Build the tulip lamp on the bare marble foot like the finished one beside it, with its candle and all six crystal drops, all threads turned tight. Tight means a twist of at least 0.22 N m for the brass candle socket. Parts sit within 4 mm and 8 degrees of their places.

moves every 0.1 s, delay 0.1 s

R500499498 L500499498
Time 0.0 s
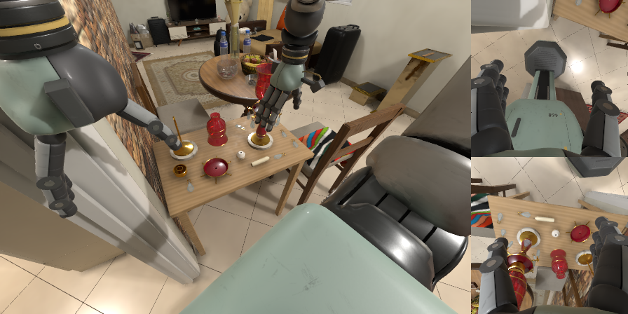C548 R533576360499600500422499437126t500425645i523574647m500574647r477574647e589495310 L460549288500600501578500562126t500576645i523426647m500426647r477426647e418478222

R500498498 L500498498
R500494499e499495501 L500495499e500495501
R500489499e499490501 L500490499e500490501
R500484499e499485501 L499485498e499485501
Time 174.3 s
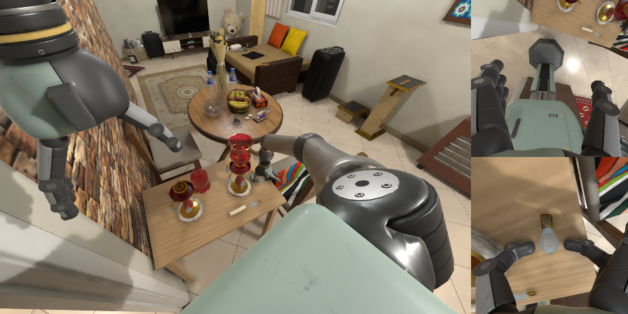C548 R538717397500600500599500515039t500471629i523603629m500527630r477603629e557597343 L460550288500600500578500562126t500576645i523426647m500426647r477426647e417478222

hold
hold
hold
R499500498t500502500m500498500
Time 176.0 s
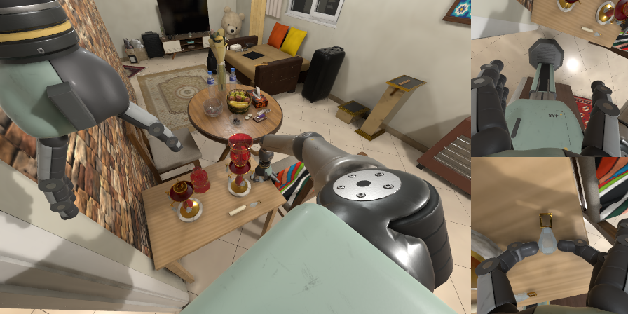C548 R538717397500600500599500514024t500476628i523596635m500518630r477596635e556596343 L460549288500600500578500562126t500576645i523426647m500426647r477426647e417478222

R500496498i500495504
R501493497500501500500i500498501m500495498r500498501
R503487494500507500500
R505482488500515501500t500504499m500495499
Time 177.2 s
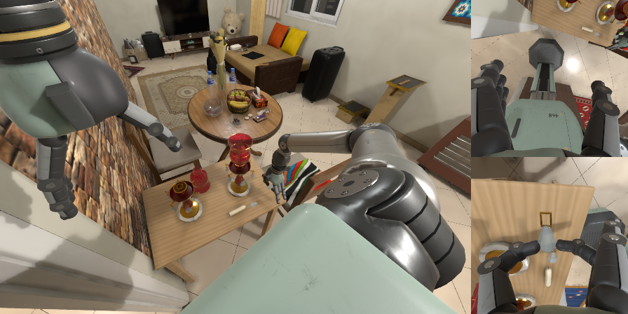C548 R544699372492600497548501412021t500478629i523586642m500516631r477584643e591582334 L459549288500600500578500562126t500576645i523426647m500426647r477426647e417478222

R473481474494551501500
R469481476493550501500
R468480477492549501500
R467480477491550501500
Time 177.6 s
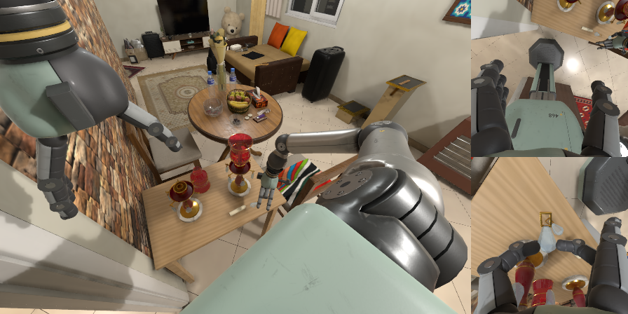C548 R532691361486599495475492404021t500478629i523586642m500516631r477583643e595579333 L459549288500600500578500562126t500576645i523426647m500426647r477426647e417478222

R467481476491550500500e496502503
R467481477490550500500
R465481480489550500500
R463482482489550500500
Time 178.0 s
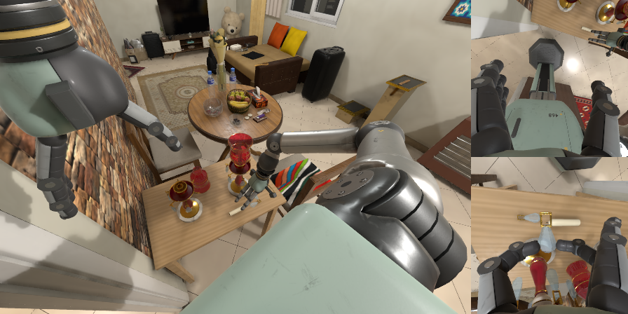C548 R518682352480598493417480448021t500478629i523586642m500516631r477583643e594579333 L460549288500600500578500562126t500576645i523426647m500426647r477426647e417478222

R462483486488549499500
R460483489487549499500e480514508
R459485494487549499500
R459486498486549499500
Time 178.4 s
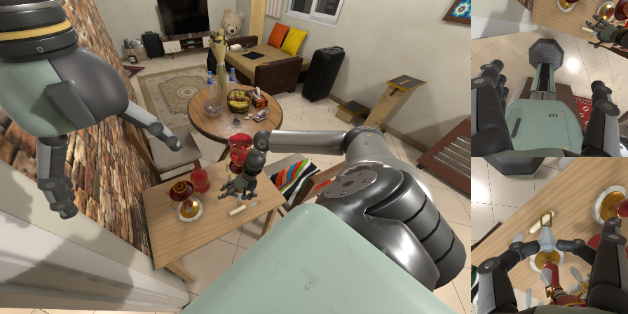C548 R501675346475596491405477521021t500478629i523586642m500516631r477583643e588585336 L460549288500600500578500562126t500576645i523426647m500426647r477426647e417478222

R459487501485548498500
R457487503485549498500
R458489503485548497500e466509511
R460491503485547496500e466500514
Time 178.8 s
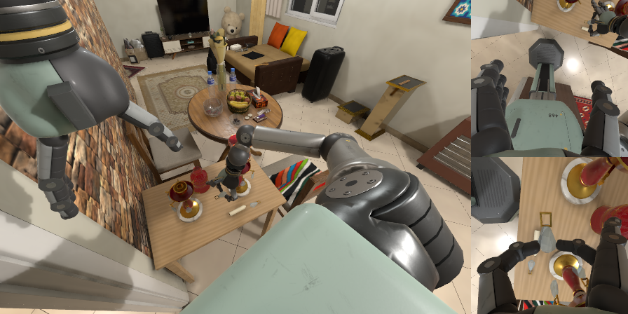C548 R482670348470595489444492582021t500478629i523586642m500516631r477583643e576593338 L460549288500600500578500562126t500576645i523426647m500426647r477426647e417478222

R468494503488540496500e471500511
R478498501491531497500e479505504
R488501500494520498500e488506500
R495503498497511499500
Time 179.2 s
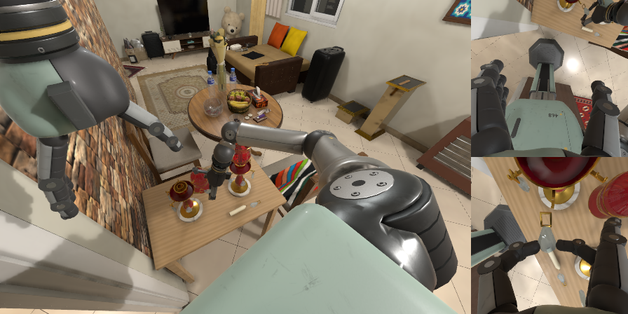C548 R470669349469594488494510599021t500478629i523586642m500516631r477583643e564594343 L460549288500600500578500562126t500576645i523426647m500426647r477426647e418478222

R499502498499504500500
hold
hold
R500499499
hold
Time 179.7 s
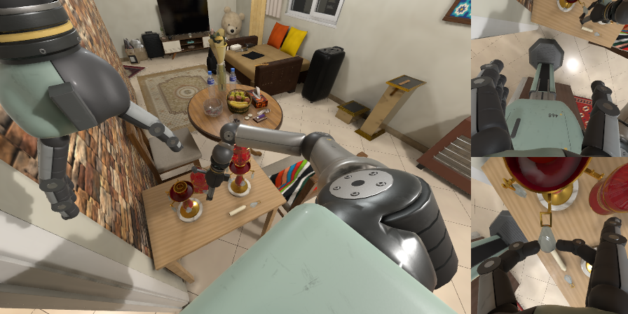C548 R469670349468594488500512599021t500478629i523586642m500516631r477583643e562595342 L460549288500600500578500562126t500576645i523426647m500426647r477426647e417478222

R499501499
R497504500501498500500
R495507500501497500500
R494508501501496500500
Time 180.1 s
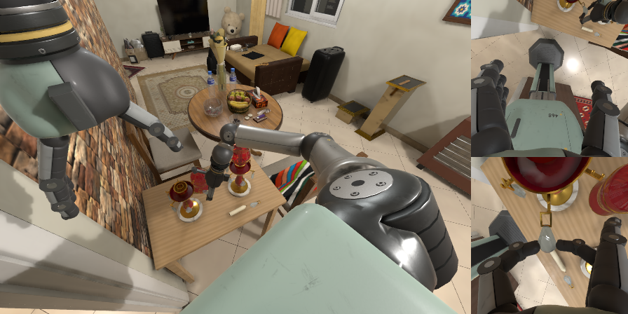C548 R469671349468594488499512599021t500478629i523586642m500516631r477583643e562596342 L460549288500600500578500562126t500576645i523426647m500426647r477426647e417478222

R496509501501497500500
R497509499
R498511498
R498511498
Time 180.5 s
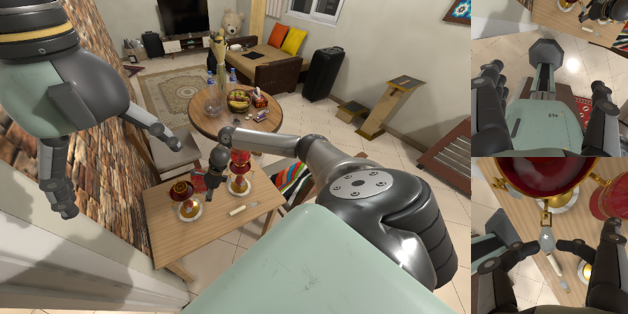C548 R467675350469594488495511599021t500478629i523586642m500516631r477583643e559598342 L460549288500600500578500562126t500576645i523426647m500426647r477426647e418478222

R498508499
R497505499
R498503499
hold
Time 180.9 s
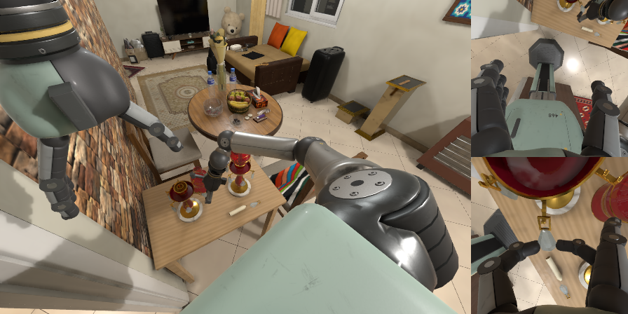C548 R466679350469594488495511599021t500478629i523586642m500516630r477583643e558599341 L460549288500600500578500562126t500576645i523426647m500426647r477426647e417478222

hold
R500499498
hold
hold
R500499499500499500500t500502499i500503498m500498499
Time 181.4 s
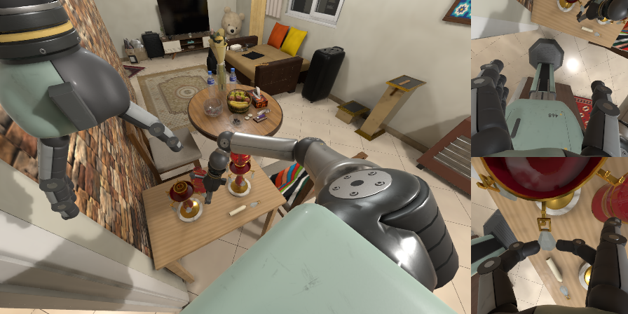C548 R466679350469594488495511599021t500478629i523586642m500516630r477583643e558600341 L460549288500600500578500562126t500576645i523426647m500426647r477426647e417478222

Rt500499500i500501500m500499500
Rm500501500
Rt500499500
Rt500499500m500501500
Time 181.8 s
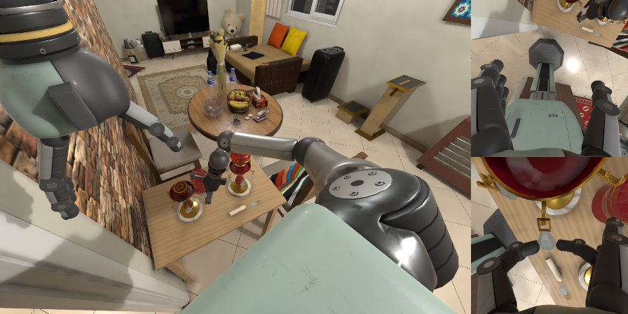C548 R466679350469594488494511599023t500477629i523586642m500517631r477583643e558600341 L460549288500600500578500562126t500576645i523426647m500426647r477426647e417478222

Rt500498500i500504498m500504500r500504497
Rt500495500i500510493m500507500r500512493
Rt500492500i500508494m500510500r500513491
Ri500505496m500508500r500512491
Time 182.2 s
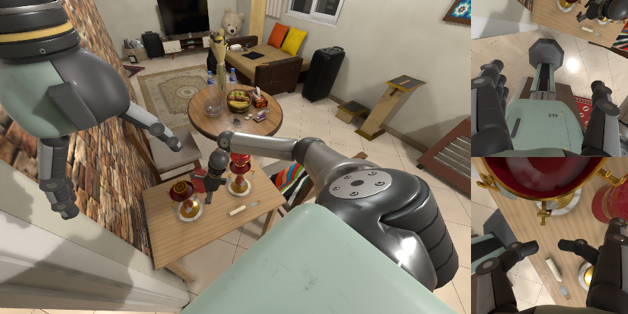C548 R466679350469594488494511599028t500475629i523591639m500521631r477588640e558600341 L460549288500600500578500562126t500576645i523426647m500426647r477426647e417478222

Rt500496500i500504497r500504497
Rt500499500i500505496
Rr500504497
Ri500504497r500504496
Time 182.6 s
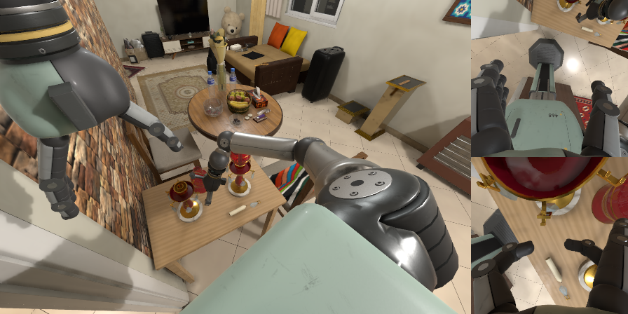C548 R466679350469594488494511599041t500469629i523595636m500528631r477597634e558600341 L460549288500600500578500562126t500576645i523426647m500426647r477426647e417478222

Ri500504497r500504496
Ri500504497
Ri500504496r500506494
Ri500504496r500507494
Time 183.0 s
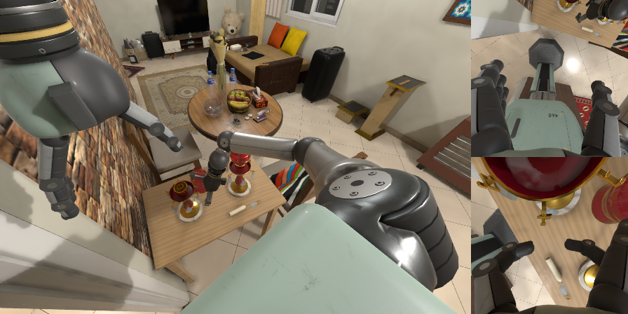C548 R466679350469594488494511599042t500469629i523598633m500529631r477598634e558600341 L460549288500600500578500562126t500576645i523426647m500426647r477426647e417478222

hold
R501497498r500504496
R504494498r500501499
R507491499
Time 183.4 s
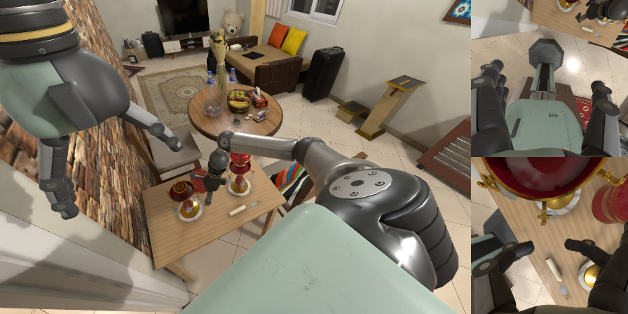C548 R466679350469594488494511599042t500469629i523602629m500529631r477603629e558599341 L460549288500600500578500562126t500576645i523426647m500426647r477426647e417478222

R509488499
R509488498
R508490498
R505493499
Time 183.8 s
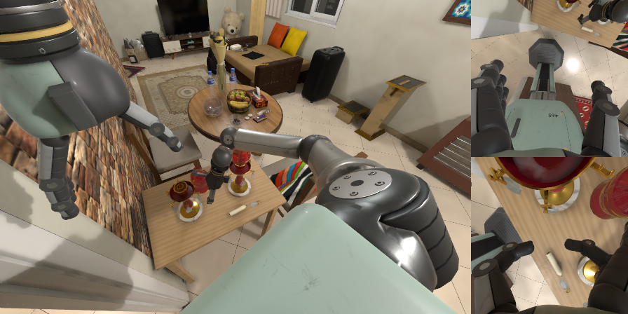C548 R469675350469594488494511599042t500469629i523602629m500529631r477603629e562597342 L460549288500600500578500562126t500576645i523426647m500426647r477426647e417478222

R502496499
hold
hold
R500499499
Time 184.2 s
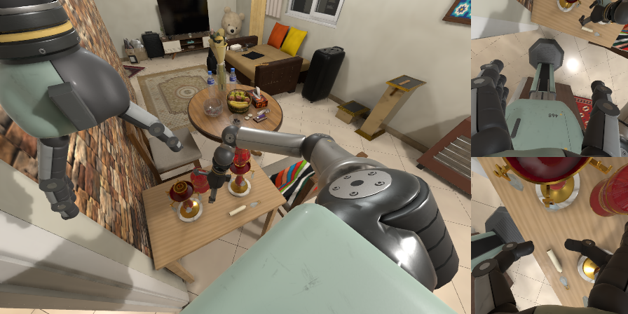C548 R471673350469594488494511599042t500469629i523602629m500529631r477603629e563596342 L460549288500600500578500562126t500576645i523426647m500426647r477426647e417478222

Rm500501500
Rt500494507m500507506
Rt500481515m500521515
Rt500469516m500531515
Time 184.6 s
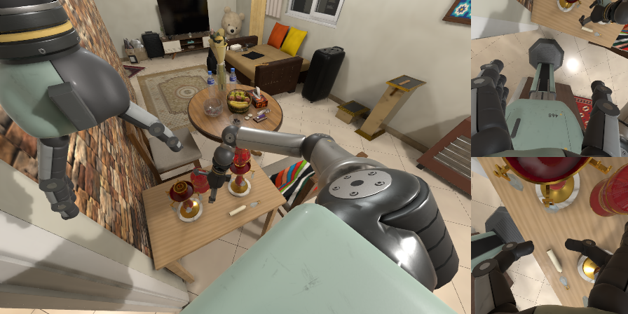C548 R471673350469594488494511599045t500468631i523602629m500531632r477603629e563596342 L460549288500600500578500562126t500576645i523426647m500426647r477426647e417478222

Rt500464509m500532509
Rt500475503m500522502
Rt500484498m500513499
hold
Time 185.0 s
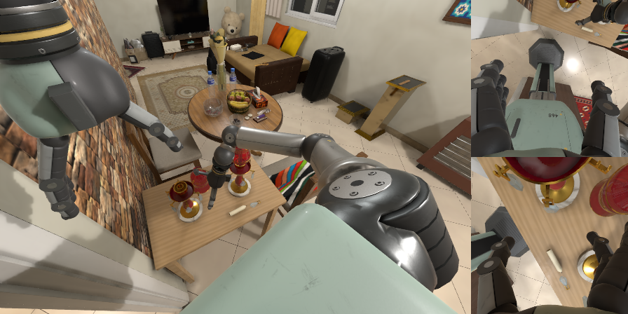C548 R471673350469594488494511599119t500431646i523602629m500568647r477603629e563596342 L460549288500600500578500562126t500576645i523426647m500426647r477426647e417478222

Rt500496499
Rt500498500
R501499498t500504500m500498500
R503497497502495500500t500509500m500494500
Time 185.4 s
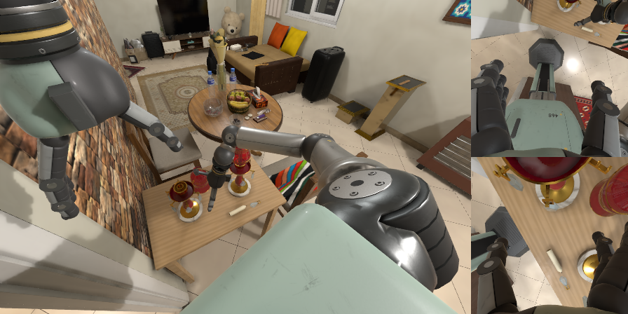C548 R471673350469594488494511599126t500424645i523602629m500573646r477603629e563596342 L460549288500600500578500562126t500576645i523426647m500426647r477426647e417478222

R507495496505489500500t500511500m500491500
R515492494508478500500t500511500m500490500
R522489491511468499500t500509500m500490500e512483505
R527487489513460499500t500507500m500490500e514475508
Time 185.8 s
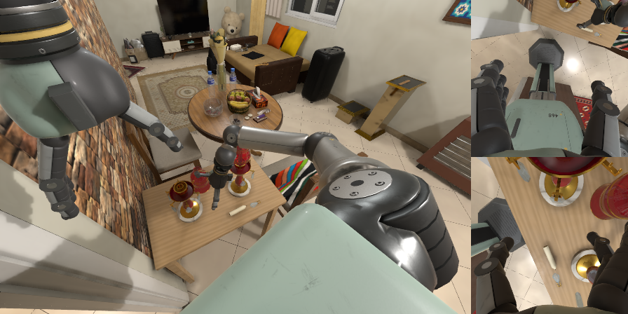C548 R474672349471595489477504597110t500436645i523602629m500564647r477603629e566594342 L460549288500600500578500562126t500576645i523426647m500426647r477426647e418478222

R530487488514455498500t500506500m500489500e514474507
R530490485514452497500t500505500m500489500e512476505
R527494483513451496500t500506499m500489500e507482504
R521503482511452496500t500507499m500489500e501488504
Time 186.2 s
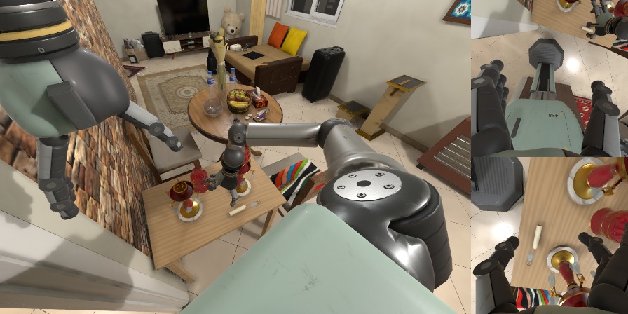C548 R487667343480598493422488562089t500444646i523602629m500551647r477603629e572583345 L460549288500600500578500562126t500576645i523426647m500426647r477426647e417478222

R516512481509451495500t500508500m500488500e494496504
R510521482508450494500t500508500m500488500
R505528483508450494500t500509500m500495500
R502532486506451494500t500509500m500495500
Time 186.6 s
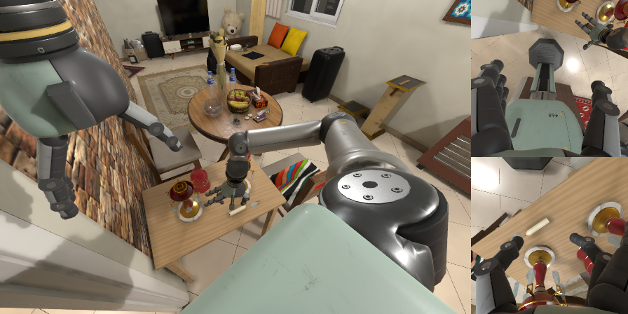C548 R494672336490599497401490492068t500451645i523602629m500537647r477603629e570582346 L460549288500600500578500562126t500576645i523426647m500426647r477426647e417478222

R501532488505451493500t500509500
R502530493504451492500t500509500
R503527500503450492500t500504500e476509502
R503522511501451491500t500505500
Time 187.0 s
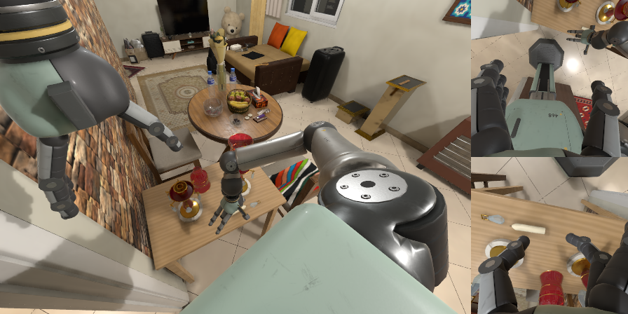C548 R496686332501600502432502427054t500461645i523602629m500533647r477603629e561589346 L460549288500600500578500562126t500576645i523426647m500426647r477426647e418478222

R505519520500450490500t500503499i500500501m500495499r500499501
R506516525498451490500t500509498i500496503m500486497r500496503
R506516526497454490500t500501500i500499500m500499500r500499500
R505515522497461491500t500500501i500501499m500505501r500501499
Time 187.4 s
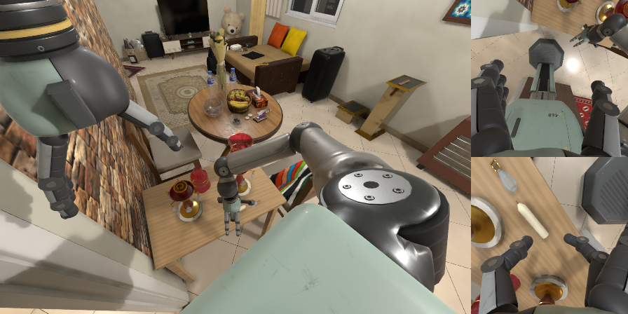C548 R498695340511599506500507400043t500466644i523602630m500527646r477602630e553590347 L460549288500600500578500562126t500576645i523426647m500426647r477426647e418478222

R504514515497470493500t500498501i500504496
R502511508498480496500
R502507502500490498500i500504496
R501503499i500502498
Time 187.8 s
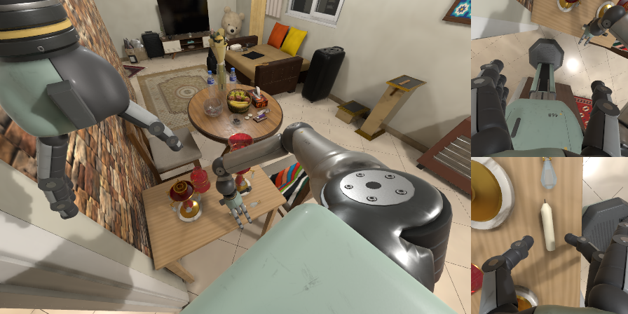C548 R500702348518598509545500411047t500466645i523599633m500531647r477603629e547591347 L460549288500600500578500562126t500576645i523426647m500426647r477426647e418478222

R500500499500499500500
R500499499
Ri500502498
hold
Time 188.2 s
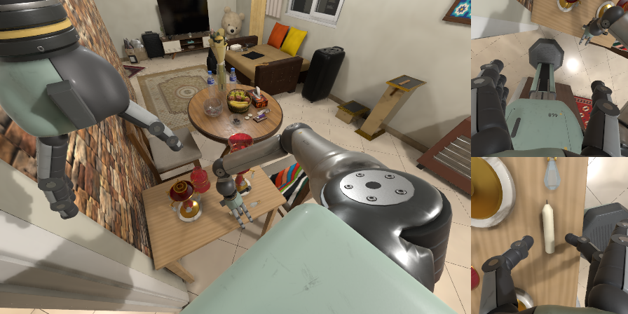C548 R501703348518598510548500412048t500466645i523597634m500532647r477603629e547591347 L460549288500600500578500562126t500576645i523426647m500426647r477426647e418478222

hold
R502503500t500503500i500506494m500497500
R504509501500501500500t500505500m500495500
R506516501t500505500m500495500
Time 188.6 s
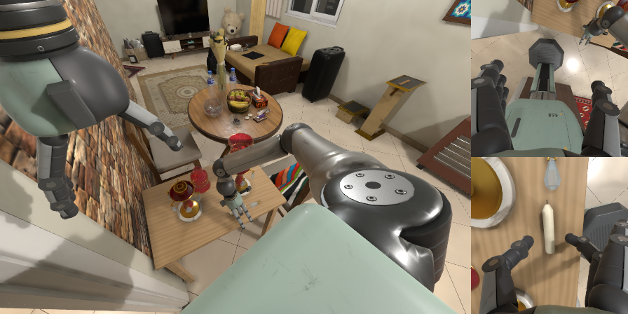C548 R501703348518598510548500412047t500466645i523596635m500531647r477603629e547591347 L460549288500600500578500562126t500576645i523426647m500426647r477426647e418478222

R506520501500501500500t500505499m500494499r500499501e496506497
R505517501t500514496i500502498m500480494r500495504
R503510501t500503499i500505496m500496499r500499500
R502504499t500499501i500504496m500505502r500501499
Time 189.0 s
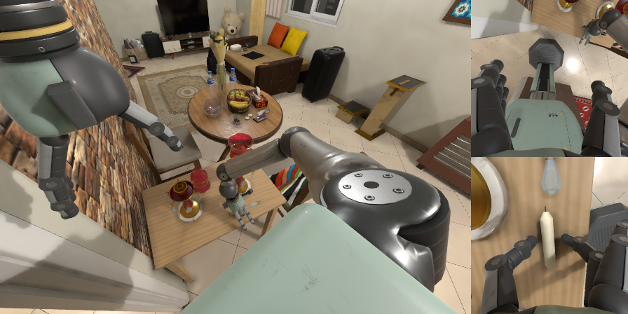C548 R503711349518598509547500412030t500474644i523597634m500521645r477601630e546594346 L460549288500600500578500562126t500576645i523426647m500426647r477426647e418478222

Rm500510503
R500499499t500497501i500504496
Ri500502498
Rt500502500i500505496m500498500
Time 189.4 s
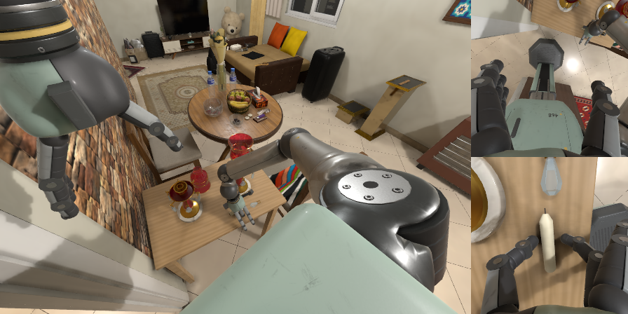C548 R504713350518598510547500412034t500473645i523598633m500525647r477602629e546594346 L460549288500600500578500562126t500576645i523426647m500426647r477426647e418478222

Rt500505500m500494500
Rt500509500m500491500
Rt500511500m500489500
Rt500503500m500495499
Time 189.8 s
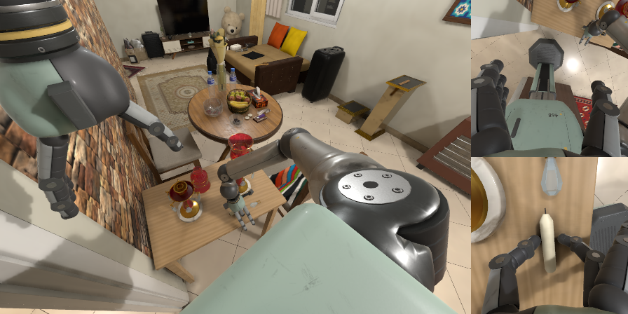C548 R504713349518598510547500412023t500479645i523601631m500519647r477602629e546594346 L460549288500600500578500562126t500576645i523426647m500426647r477426647e418478222

Rt500513495i500499501m500480491r500496503
Rt500524488i500496503m500464479r500494505
Rt500532481i500493505m500457469r500494505
Rt500531482i500494505m500458471r500494505
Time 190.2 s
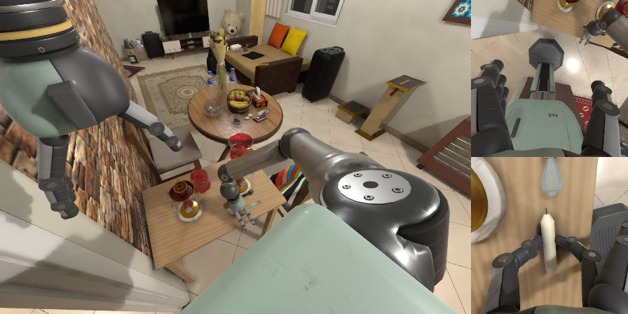C548 R504713350518598510547500412013t500483644i523598633m500514645r477598632e546594346 L460549288500600500578500562126t500576645i523426647m500426647r477426647e418478222

Ri500494505m500458471r500494505
Ri500493505r500493505
Rt500530483i500495504r500493504
Ri500497502r500493504
